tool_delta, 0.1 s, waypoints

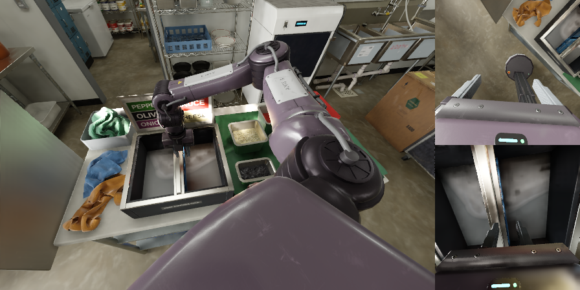R -144 565 399, 0 100 0, 99 0 14, 36. L -398 195 -48, 0 100 0, 68 0 73, 110. Base. Head -47 52. Camera 729, 0 79 62, 100 0 0

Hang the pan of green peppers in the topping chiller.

R490593498500500530511 L500501500500500500500 B500500500 E501500
